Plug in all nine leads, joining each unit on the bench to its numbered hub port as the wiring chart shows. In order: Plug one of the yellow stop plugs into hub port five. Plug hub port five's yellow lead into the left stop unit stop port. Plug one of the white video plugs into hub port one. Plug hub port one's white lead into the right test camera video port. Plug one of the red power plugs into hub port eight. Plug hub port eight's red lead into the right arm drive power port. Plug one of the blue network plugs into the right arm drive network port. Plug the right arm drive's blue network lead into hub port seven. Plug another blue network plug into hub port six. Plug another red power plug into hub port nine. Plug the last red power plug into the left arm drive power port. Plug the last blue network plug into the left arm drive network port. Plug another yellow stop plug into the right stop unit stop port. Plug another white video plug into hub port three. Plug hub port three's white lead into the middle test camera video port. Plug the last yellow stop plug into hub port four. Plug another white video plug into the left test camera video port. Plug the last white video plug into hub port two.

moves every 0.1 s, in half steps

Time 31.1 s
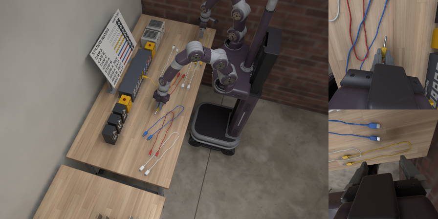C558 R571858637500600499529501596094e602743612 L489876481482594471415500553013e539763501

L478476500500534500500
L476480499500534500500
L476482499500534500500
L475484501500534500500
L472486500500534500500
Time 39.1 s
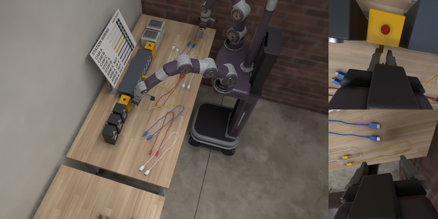C558 R571858637500600499529501596094e602743612 L448871489466593512532499595022e525780493

L536464557500518500500
L544474579500524500500
L546486589499526498500
L544494590499526498500
L544498590502526499500
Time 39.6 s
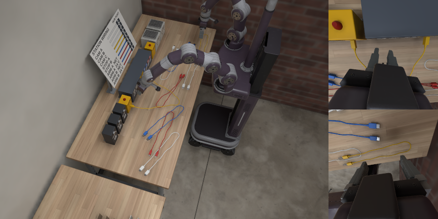C558 R571858637500600499529501596094e602743612 L460866511469593518552501585027e531769502

L543498593502526499500
L543500593501526497500
L545500592500526500500
L545500592500526500500
L544500590502526499500
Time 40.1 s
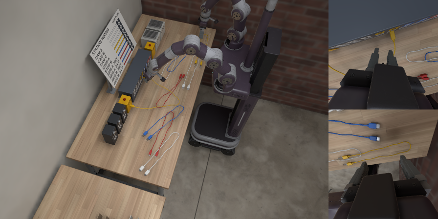C558 R571858637500600499529501596094e602743612 L470867534474594524570501572027e535764514

L544500590501526497500
L544500590501526497500
L545500592502526499500
L544500590502526499500
L544500590502526499500
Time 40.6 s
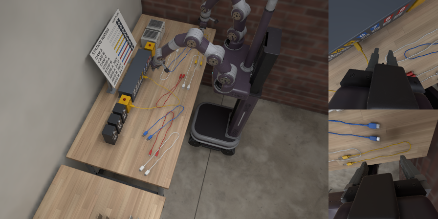C558 R571858637500600499529501596094e602743612 L483867562482594530586500551027e539763525

L544498588500526500500
L544498588500526500500
L544498588502526499500
L544500588502526499500
L544500588502524499500
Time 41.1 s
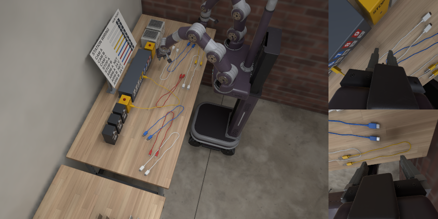C558 R571858637500600499529501596094e602743612 L495868586490594533596500528027e543765538

L546500589502524499500
L545500587500526500500
L544498588500526500500
L544500588502526499500
L543504586502526499500
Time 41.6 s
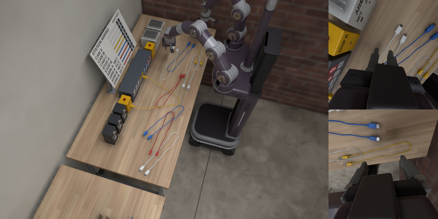C558 R571858637500600499529501596094e602743612 L508868611499594534600500504027e547770551

L542508584503526501500
L541520581503524501500
L538534573502524499500
L526544548502526499500
L513546523502524499500
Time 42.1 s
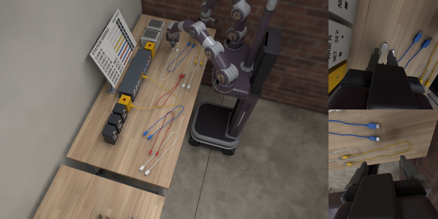C558 R571858637500600499529501596094e602743612 L517877629507594533598500480027e549783563

L507538506503520501500
L504524499503514501500
L501510497
L502502499500502500500
hold
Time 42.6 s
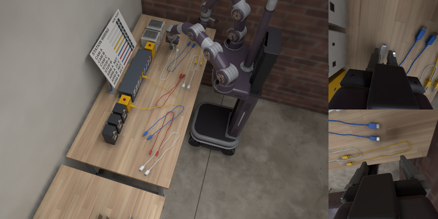C558 R571858637500600499529501596094e602743612 L517882630510594532596500471027e547789565

L501498497
hold
hold
L500498496
L500498494
hold
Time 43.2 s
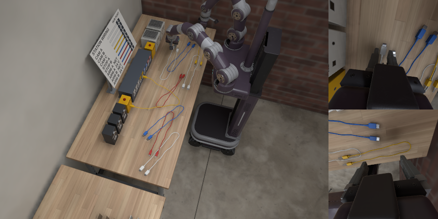C558 R571858637500600499529501596094e602743612 L517882629510594533596500471027e547789564

hold
hold
L502500499
L502504499500502500500
L501508497
L501508497502504499500
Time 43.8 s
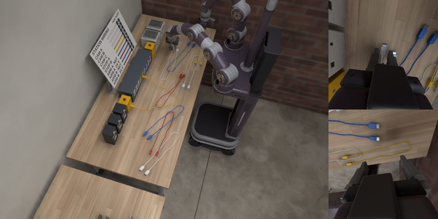C558 R571858637500600499529501596094e602743612 L517883629510594532595500470027e547790565

L502508499
L502510499
L501510497
L501508497
L501508497
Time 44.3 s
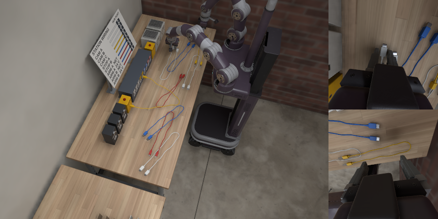C558 R571858637500600499529501596094e602743612 L517886629511594533595500469027e546792565

L501508497
L501508497
L501510497
L501510497
L501498497
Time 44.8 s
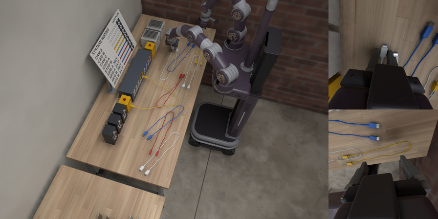C558 R571858637500600499529501596094e602743612 L517888629511594533595500469026e546794566

hold
hold
hold
hold
hold
hold
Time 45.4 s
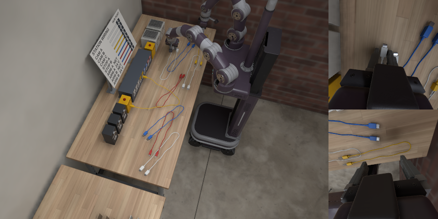C558 R571858637500600499529501596094e602743612 L517888629511594533595500469027e546793565

L501496497500500500473
hold
hold
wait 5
L504498499
hold
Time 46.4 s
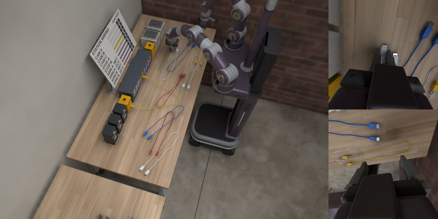C558 R571858637500600499529501596094e602743612 L517888629511594533595500469017e546793565

L502498499
hold
hold
L501486497
L501470497500498500500
L500454494500492500500
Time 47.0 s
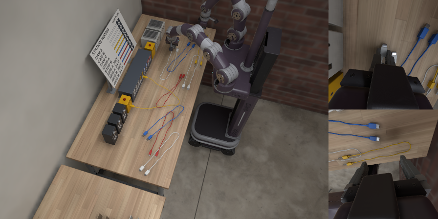C558 R571858637500600499529501596094e602743612 L517884629510594533596500471017e547791565

L497442486500486500500
L487434467500478500500
L476434445498472501500
L468452425498470501500
L463470413500470500500
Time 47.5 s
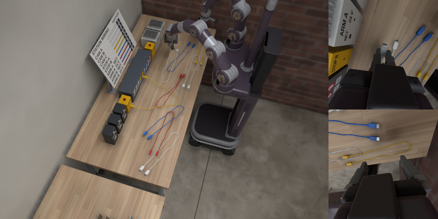C558 R571858637500600499529501596094e602743612 L511869616501594535600501494017e548775556

L461484408499470498500
L460494404497468499500
L460498404498468501500
L460498404498468501500
L462500403497468499500
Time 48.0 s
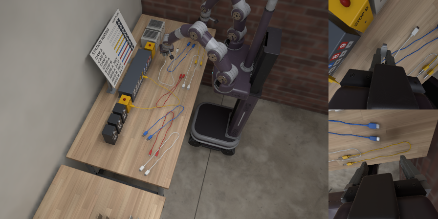C558 R571858637500600499529501596094e602743612 L499867590492594534597500524017e546766542

L462500403497468499500
L459498402498468501500
L460498404500468500500
L462500403500468500500
L462498403498468501500
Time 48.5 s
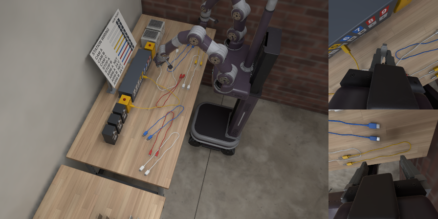C558 R571858637500600499529501596094e602743612 L488867564482594530585499552017e543762529

L459498402498468501500
L459500402498468501500
L461500401498468501500
L461498402498468501500
L461498402497468499500
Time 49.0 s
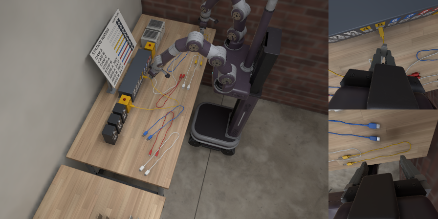C558 R571858637500600499529501596094e602743612 L478866541475594524568500573017e540762517

L461500401498468501500
L461500402498468501500
L462502403498468501500
L463508412498468501500
L465516422498468501500
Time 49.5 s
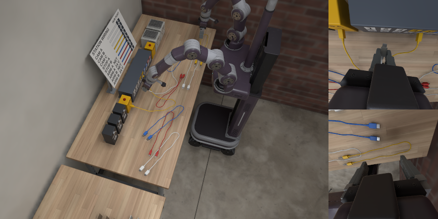C558 R571858637500600499529501596094e602743612 L466868513469594514540500592017e535765506

L470528447498474501500
L476538473498482501500
L479536491500490500500
L483526500
L486514503
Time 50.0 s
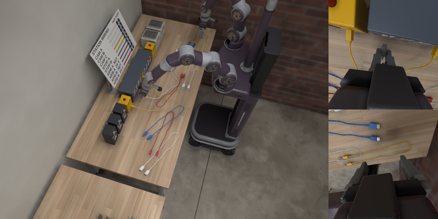C558 R571858637500600499529501596094e602743612 L459876508468594510529500596017e529773504

L489504504499500503500
hold
L500496500
hold
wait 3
L501498502
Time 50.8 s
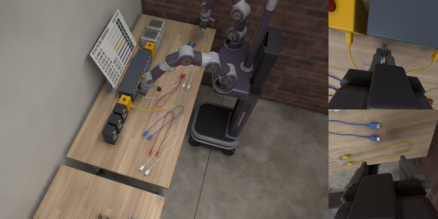C558 R571858637500600499529501596094e602743612 L458877508467594510529501596017e528774504

hold
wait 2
L500498500
L494498502501500502500
L493500503
L491500504501500502500
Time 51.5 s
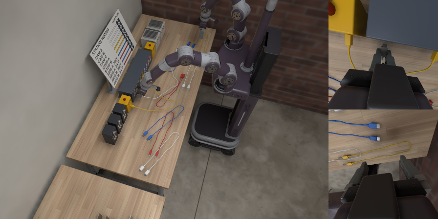C558 R571858637500600499529501596094e602743612 L457877509467594510529500596017e527775504

L491498504
L493498503
L493498503
L489498504
L487500505501500502500
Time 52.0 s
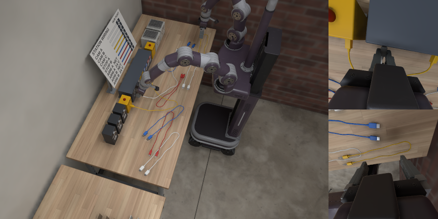C558 R571858637500600499529501596094e602743612 L455877509467594510529500596017e526777505

L485500506
L483500505500500504500
L479500506500500506500
L479500506
L477500507
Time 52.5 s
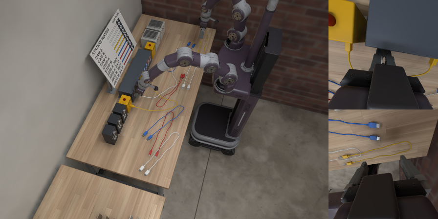C558 R571858637500600499529501596094e602743612 L453877510467594510529500596017e525778505

L471500509
L496502501500500500500
L496502501501500504500
hold
hold
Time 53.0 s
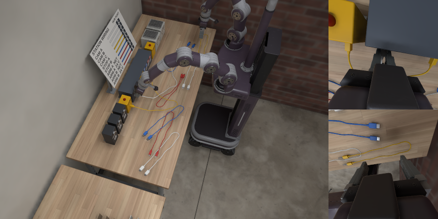C558 R571858637500600499529501596094e602743612 L453877510467594510529500596017e525778505

hold
hold
L499500503501500504500
L504500500
hold
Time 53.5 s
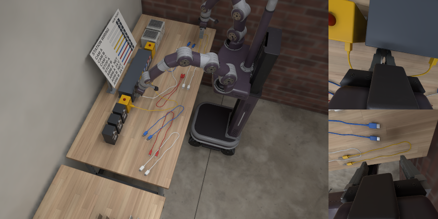C558 R571858637500600499529501596094e602743612 L453877510465593511529500596017e526777505

L504500500501500502500
hold
L504498500
L504498500499500498510
L504498500499500498509
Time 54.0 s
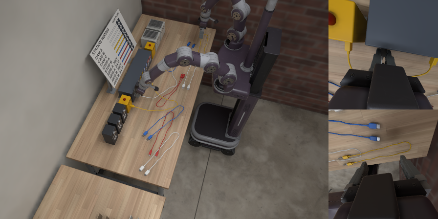C558 R571858637500600499529501596094e602743612 L453877510465593510529500596025e526777505

hold
hold
hold
hold
R494492507 L504486500
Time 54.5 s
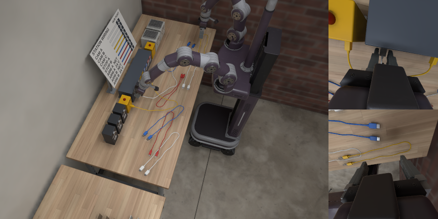C558 R570858637500600499529501596094e602743612 L454877510465593510529500596026e526777505

R486482514 L509472501500502500500
R479474523502500506500 L520462513500506500500
R473468530505500513500 L531460529500514500503
R473464530506500521500 L540466553500522500500
R471464529508500525500 L551476574500528500500
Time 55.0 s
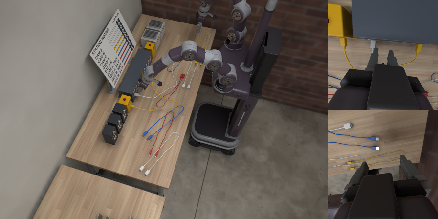C558 R563850644489599503529500596094e605742611 L461868519466593515542501591029e532769507

R475470525506500521500 L556486586499532498500
R483478517506500515500 L555494590501532497500
R491486510504500509500 L554500593501532497500
L553500591502532499500
L557500589502532499500
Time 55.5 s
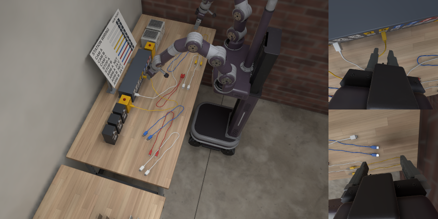C558 R559846648479598506529500596094e608741609 L476867543473593524567501575029e539763518

L557500589501532497500
L555500590499532498500
L555500590500532500500
L555500590502532499500
L557500589502532499500
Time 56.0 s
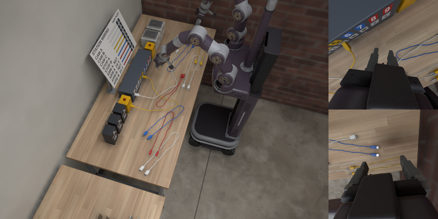C558 R560846648479598506529500596094e608741609 L491867568481594530586501551029e544762529

L557500589501532497500
L557500589501532497500
L555500590502532499500
L556500587502532499500
L556500587500532500500
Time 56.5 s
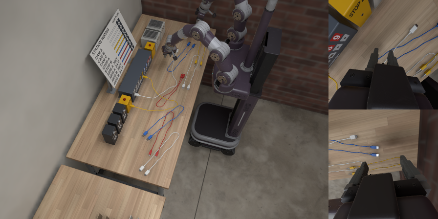C558 R560846648479598506529500596094e608741609 L506868593492594533597500523029e549764540

L556500587500532500500
L554502588502532499500
L556510586502532499500
L551522579502532499500
L544534568502532499500
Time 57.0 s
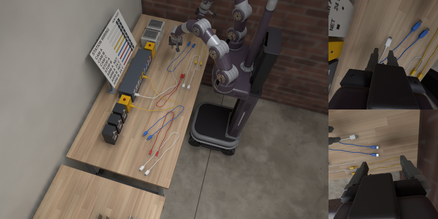C558 R560846648479598506529500596094e608741609 L521872616502594534600500493029e553771554

L533544545502532499500
L520546522502530499500
L509538507502524499500
L504526500502518499500
L503512497
